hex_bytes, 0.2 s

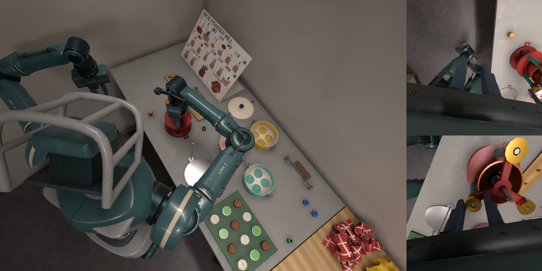R -40 832 489, 0 100 0, 17 0 99, 34. L -335 708 504, 0 100 0, 95 0 31, 25. Base. Camera 1020, 8 90 43, 100 -9 0

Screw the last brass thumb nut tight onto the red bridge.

8007FE8037FF7FF352A29800800800800800800C5B800800800
